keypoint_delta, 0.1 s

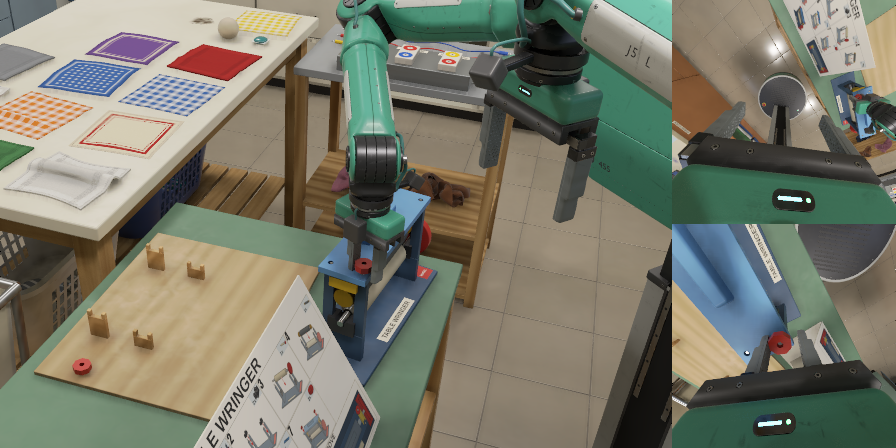R 83 780 1045, 0 100 0, 73 0 -68, 39. L 216 407 708, 0 100 0, -48 0 88, 110. Base. Camera 999, 2 55 83, 100 -4 0

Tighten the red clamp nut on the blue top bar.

R501500499503500497497500504 L500500500500500500500500500 B500500500
